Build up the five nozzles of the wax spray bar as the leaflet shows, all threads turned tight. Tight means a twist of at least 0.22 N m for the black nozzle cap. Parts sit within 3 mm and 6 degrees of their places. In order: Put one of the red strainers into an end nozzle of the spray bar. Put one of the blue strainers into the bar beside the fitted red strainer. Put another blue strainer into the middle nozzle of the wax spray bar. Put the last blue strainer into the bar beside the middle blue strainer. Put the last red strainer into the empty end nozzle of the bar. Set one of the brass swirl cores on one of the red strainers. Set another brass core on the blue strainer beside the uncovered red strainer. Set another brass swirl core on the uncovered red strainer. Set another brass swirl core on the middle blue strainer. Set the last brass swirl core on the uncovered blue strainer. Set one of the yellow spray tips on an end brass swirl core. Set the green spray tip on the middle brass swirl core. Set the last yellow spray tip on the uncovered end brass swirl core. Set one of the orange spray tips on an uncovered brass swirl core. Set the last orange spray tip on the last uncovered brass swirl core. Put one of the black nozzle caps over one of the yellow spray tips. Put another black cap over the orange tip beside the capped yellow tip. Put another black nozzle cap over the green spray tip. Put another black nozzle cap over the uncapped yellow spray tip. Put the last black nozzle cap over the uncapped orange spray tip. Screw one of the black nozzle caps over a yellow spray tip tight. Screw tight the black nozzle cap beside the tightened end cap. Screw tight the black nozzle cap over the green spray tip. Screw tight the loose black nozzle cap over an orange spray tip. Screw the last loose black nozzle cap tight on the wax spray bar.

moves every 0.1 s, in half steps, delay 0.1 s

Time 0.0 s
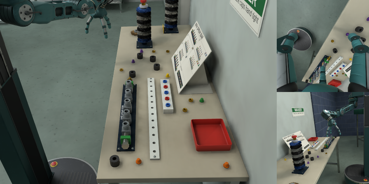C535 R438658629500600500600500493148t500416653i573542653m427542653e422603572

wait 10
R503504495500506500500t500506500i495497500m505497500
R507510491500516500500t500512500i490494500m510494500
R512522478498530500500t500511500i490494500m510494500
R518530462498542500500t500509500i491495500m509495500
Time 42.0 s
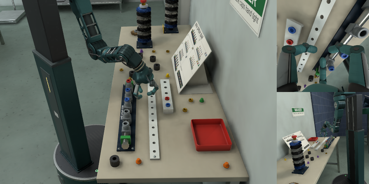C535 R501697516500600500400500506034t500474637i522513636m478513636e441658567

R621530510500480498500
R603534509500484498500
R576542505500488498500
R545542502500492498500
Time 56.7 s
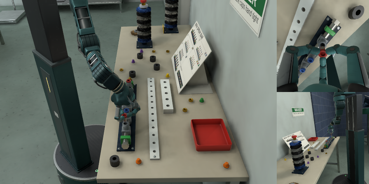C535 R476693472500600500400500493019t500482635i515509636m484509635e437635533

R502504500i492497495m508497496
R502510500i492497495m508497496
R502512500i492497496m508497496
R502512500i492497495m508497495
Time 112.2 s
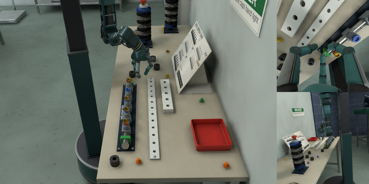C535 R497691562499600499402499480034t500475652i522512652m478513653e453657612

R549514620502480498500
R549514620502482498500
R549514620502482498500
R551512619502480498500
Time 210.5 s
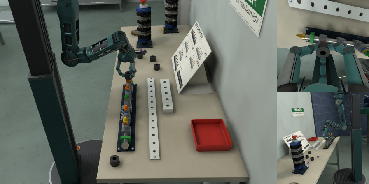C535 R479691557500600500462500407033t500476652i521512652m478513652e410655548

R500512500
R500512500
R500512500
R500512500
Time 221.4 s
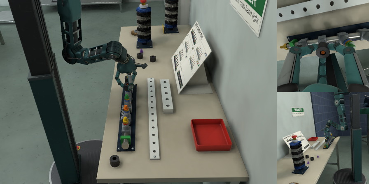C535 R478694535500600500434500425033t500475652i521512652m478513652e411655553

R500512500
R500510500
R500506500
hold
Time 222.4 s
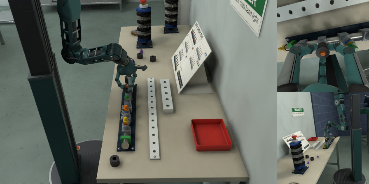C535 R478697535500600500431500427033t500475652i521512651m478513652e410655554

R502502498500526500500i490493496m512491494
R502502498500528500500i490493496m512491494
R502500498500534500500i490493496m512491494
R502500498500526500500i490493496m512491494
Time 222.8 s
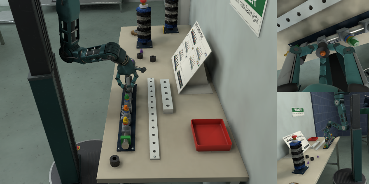C535 R478697535500600500418500443033t500475652i521512651m478513652e407654555

Ri490493496m512491494
Ri490493496m512491494
Ri490493496m512491494
Rt500508497i492495497m510492496
R502502498500496500500t500503499i497498499m504497499
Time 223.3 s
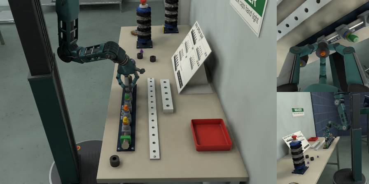C535 R478697535500600500412500452033t500475652i521512651m478513652e405654556

R502502498500494500500t500499500i501500500m499500500
R502502500500494500500t500499500
Rt500498500i502501500m499501500
Rt500498500i502501500m499501500
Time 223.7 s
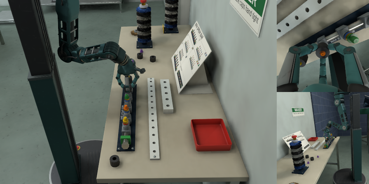C535 R478697535500600500414500449037t500474652i522513652m476514652e405654556

R500498498t500496500i504502500m497502500
R500488500
R500472500i502501500
R501456506t500499500i502501500
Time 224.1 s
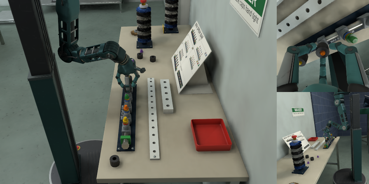C535 R478695535500600500414500449044t500470652i526515652m473516652e406654556

R505444515500498500500t500499500
R516452546500494500500t500499500i502501501
R527466577500490500500t500499500
R536486601500486500500
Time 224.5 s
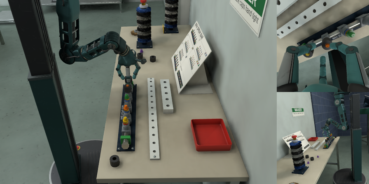C535 R480686541500600500415500447046t500469652i527516652m472516652e408654553

R540498617500486500500
R539508623502486500500
R541510623502486500500
R541512621502484500500
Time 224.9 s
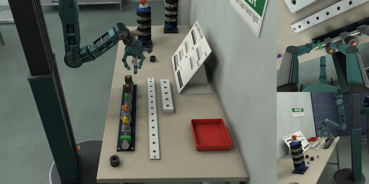C535 R488685565500600499421500439047t500468652i528516653m472516652e414656545

R541512623502484500500
R541512623502484500500
R541512623502486500500
R543514622502486500500
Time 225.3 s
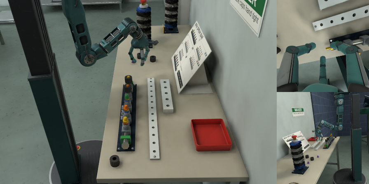C535 R497688590500600499428499430047t500468652i528516653m472516652e428656548

R543514621502486500500
R543512621502484500500
R541512621502484500500
R541512621502486500500
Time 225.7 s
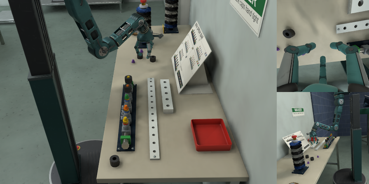C535 R505690615500600499436499423047t500468652i528516653m472516652e443653561

R543514619502486500500
R542516613502486498500
R538522601502486498500
R530526582502490500500
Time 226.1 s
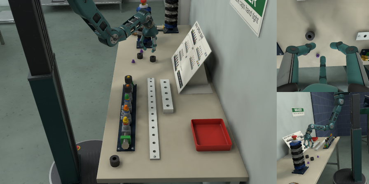C535 R513693639500600499444500417047t500468652i528516653m472516652e455644577

R525530561502492500500
R516528534
R509524515
R502514502
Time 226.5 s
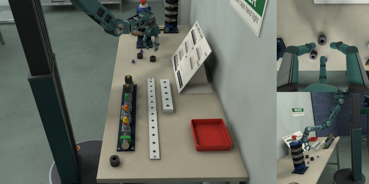C535 R517699650500600499448500415047t500468652i528516653m472516652e462635587

R502506498500498500500
R502502498
hold
hold
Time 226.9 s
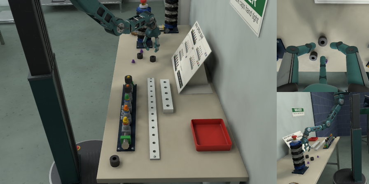C535 R517700650500600500449500414047t500468652i528516653m472516652e463634588

R500508500e498512498
R500524498e498526498
R500536498e498538498
R500536500e500538498
R500526500e500528500
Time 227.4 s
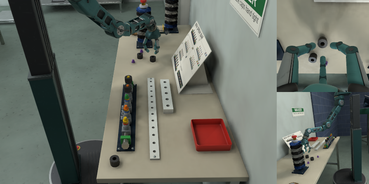C535 R517704650500600500449500414047t500468652i528516653m472516652e463639588

R500510500
hold
hold
hold
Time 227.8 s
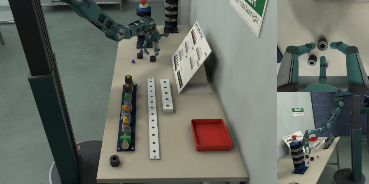C535 R517707650500600500449500414047t500468652i528516653m472516652e463642588

hold
R500514502
R498528502
R498540500
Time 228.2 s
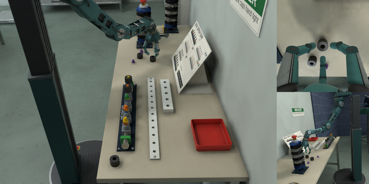C535 R517709650500600500449500414047t500468652i528516653m472516652e463642588

R498542500
R500534500
R500520502
R500510500
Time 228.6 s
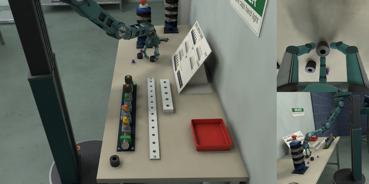C535 R517717651500600500449500414047t500468652i528516653m472516652e464640589

hold
hold
hold
Rt500504500i495497500m504498500
hold
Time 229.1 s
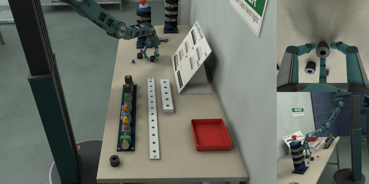C535 R517717651500600500449500414047t500468652i528516653m473516652e465640590

Rt500504500i495497500m504498500
Rt500504500i495497500m504498500
Rt500504500i495497500m504498500
Rt500499500i499499499m501500499
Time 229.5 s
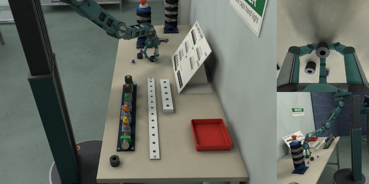C535 R517717651500600500449500414036t500473652i522513653m477514653e465640590

Rt500503499i494497497m506497498
Rt500508497i489494495m511494495
Rt500511496i486492494m514492494
hold
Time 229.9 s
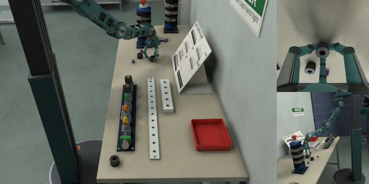C535 R517717651500600500449500414034t500474652i521512652m478513652e465640590

R500490500
R500476498
R495462483500498500500
R488452453500496500500
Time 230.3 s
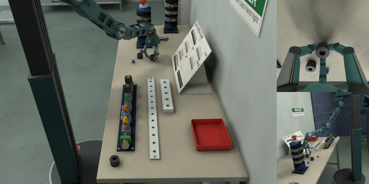C535 R517714650500600500449500414033t500474652i521512652m478513652e464641589

R479448424500496500500
R470452398500494500500
R465460380
R464466372
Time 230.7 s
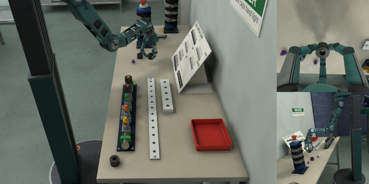C535 R512704634501600500452501412033t500475652i521512652m478513652e456652576

R464470370498498502500
R464472370
R462474371498502502500
R462472371498504500500
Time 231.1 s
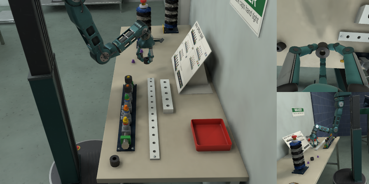C535 R505698608501600501453501412033t500475652i521512652m478513652e444660560

R464472370498508500500
R464472370498512500500
R463474368498514502500
R464472370498518502500
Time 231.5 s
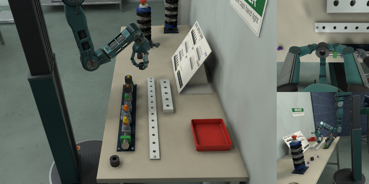C535 R497692581501600501447501415033t500475652i521512652m478513652e432663549

R464472370498524502500
R464472370498528500500
R464474370498532500500
R466474370498536502500
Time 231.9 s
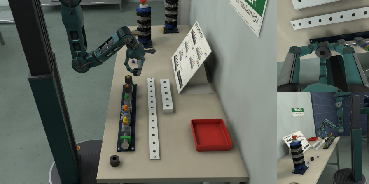C535 R489686555501600501433501425033t500475652i521512652m478513652e422664546

R466474370498540502500
R466476372498542502500
R467484378498540500500
R472496393498534500500
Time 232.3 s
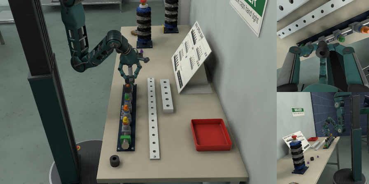C535 R481681529501600501415501447033t500475652i521512652m478513652e422664548

R478512417498526502500
R487534449498516502500
R496548476498508500500
R499544494
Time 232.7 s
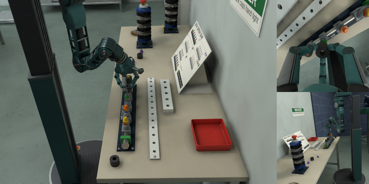C535 R477685515500600501408501461033t500475652i521512652m478513652e424664547

R500528498
R500514500498500500500t500510496i488492494m512491494
Ri488492494m512491494
Ri488492494m512491494
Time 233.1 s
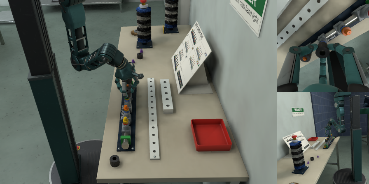C535 R477690514500600500408500461033t500475652i521512652m478513652e421664550

Ri488492494m512491494
Ri488492494m512491494
Ri488492494m512491494
Ri488492494m512491494
Ri488492494m512491494
Ri488492494m512491494
R502504498i488492494m512491494
R501508496i488492494m512491494
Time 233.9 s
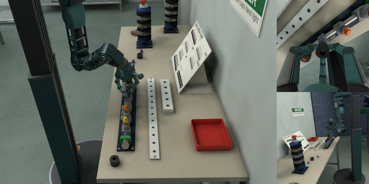C535 R477690514500600500408500461033t500475652i521512652m478513652e421664550

R501512496m512491494
R500512500m512491494
R500512500m512491494
R500512500m512491494
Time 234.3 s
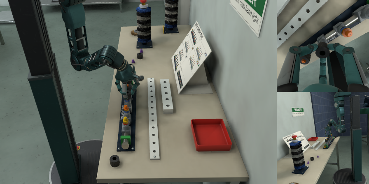C535 R477692514500600500408500462033t500475652i521512652m478513652e420664550

R500512500m512491494
R500512500m512491494
R500512500m512491494
R500512500m512491494
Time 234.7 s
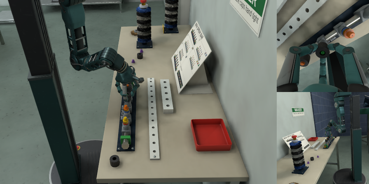C535 R477695514500600500408500461033t500475652i521512652m478513652e419664551

R500512500m512491494
R500510500m512491494
Rm512491494
Ri489493495m512491494
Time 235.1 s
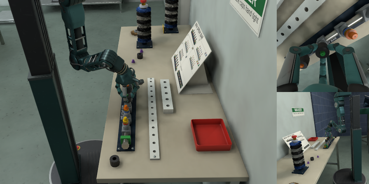C535 R477697514500600500408500461033t500475652i520512651m478513652e419663552

Rm512491494
Rm512490494
R502502500500506500500m512490494
R502502500500520500500i489493496m512490494
R502500500500536500500i489493496m512490494
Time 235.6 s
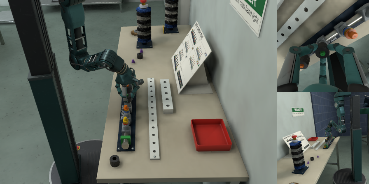C535 R477697514500600500407500464033t500475652i520512652m478513652e418663552

R500502500500554500500m512490494
R500502498500564500500i489493495m512490494
R500502498500570500500i489493495m512490494
R500502498500566500500i489493495m512490494
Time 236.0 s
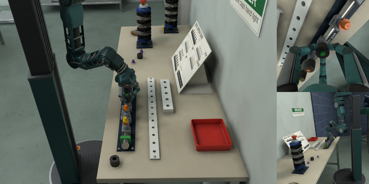C535 R477697514500600500400500502033t500475652i520512652m478513652e414663555

R502500498500554498500m512490494
R502500498500538498500m512490494
R502500498500520500500m512490494
Rm512490494
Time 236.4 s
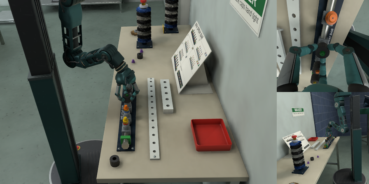C535 R477697514500600500406500535033t500475652i520512652m478513652e410662556

Rm512490494
Ri489493496m512490494
Rt500506498i493496498m507494497
R502502498500496500500t500501500i499499500m501499500
R502502498500492500500t500499500i501500500m499500500
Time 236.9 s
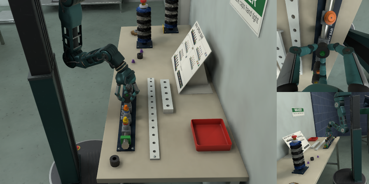C535 R477697514500600500407500536033t500475652i521512652m477513652e410662556

Rt500498500i501501500m499501500
Rt500498500i501501500m499501500
Rt500497500i502501500m498501500
R500494500t500497500i503502500m497502500
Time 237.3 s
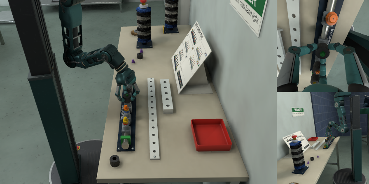C535 R477697514500600500406500533038t500472652i522513652m475514653e410662556

R500480500m497502499
R498464498i504502500m499501500
R494450491500502500500t500499500
R485450470500508500500t500498500
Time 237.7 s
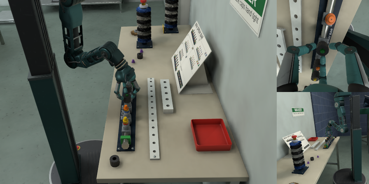C535 R477692513500600500406500533045t500470652i526515652m472516652e412662555

R469464436500518500500
R454484406500526502500i501501500
R448502387500528502500
R451514379500524500500m499500500
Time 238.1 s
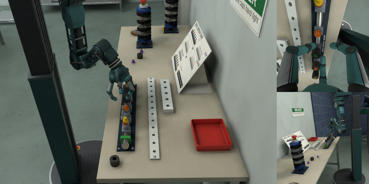C535 R470686499500600500411500545047t500468652i527516652m473516653e419663552

R454522374500516500500
R462524373498508502500
R472526371498500502500
R484528369498494500500
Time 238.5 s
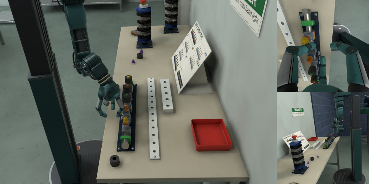C535 R461690474500600501416500554048t500468652i528516652m472516653e426664540

R498530368498488500500
R509532373498482500500
R521534383498478500500
R525538398498478498500
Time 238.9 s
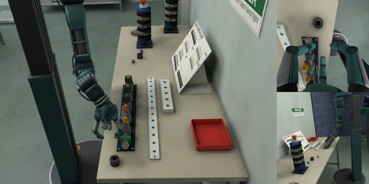C535 R460697447500600501411499546048t500468652i528516652m472516653e430659519

R526542425498482498500
R520544452498486500500
R513536482
R506524497
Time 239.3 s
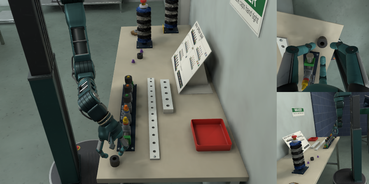C535 R464705433500600501406499535048t500468652i528516652m472516653e433652504

hold
R500504502
hold
hold
R500514500
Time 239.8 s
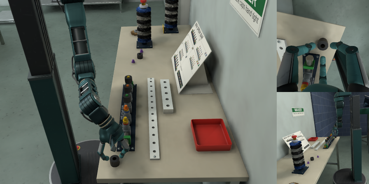C535 R465707433500600500406500535048t500468652i528516652m472516653e434652503

R500528500
R500540502
R500542502
R500534502
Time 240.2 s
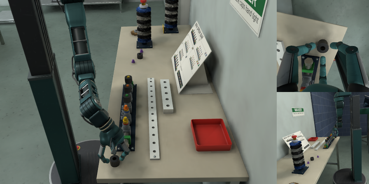C535 R465712433500600500406500535048t500468652i528516652m472516653e434652503

R500520500
R500508500
hold
hold
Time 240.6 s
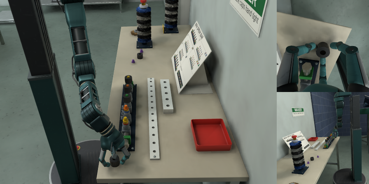C535 R465717433500600500406500535048t500468652i528516652m472516653e434652503

R500500500t500502500i498499500m503498500
Rt500504500i496498500m505497500
hold
Rt500504500i496498500m505497500
Rt500504501i496498500m505497500
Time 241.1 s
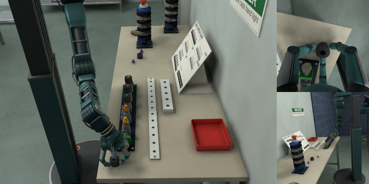C535 R465717433500600500406500535041t500471652i525514652m476514653e434652503

Rt500504501i496498500m505497500
Rt500499500i499500500m501499500
Rt500504498i494497497m506497497
Rt500508496i489494495m511494494
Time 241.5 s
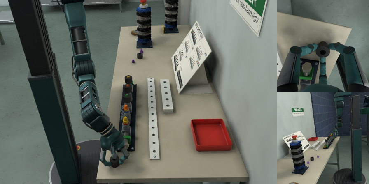C535 R465717433500600500406500535036t500473653i523513653m478512653e434652503

Rt500511496i486492494m514492493
R500498500
R500486500t500510496
R501470504500498500500
